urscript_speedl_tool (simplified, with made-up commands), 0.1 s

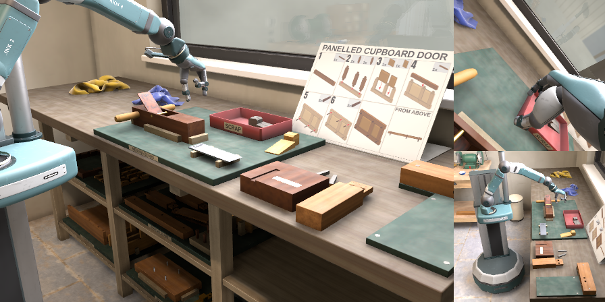R -103 290 1402, 8 100 0, 68 -6 73, 36, tips 15 11 125, 16 82 126, 6 43 74. Base. Camera 410, -1 32 95, 100 3 0

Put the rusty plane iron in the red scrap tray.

speedl(in_tool([0.166, -0.144, -0.044, 0.00, 0.35, 0.16]), a=5)
rq_move(158)
set_thumb([0.000, 0.000, 0.000])
set_index([0.000, 0.000, 0.000])
set_middle([0.000, 0.000, 0.000])
set_base([0.000, 0.000, 0.00])
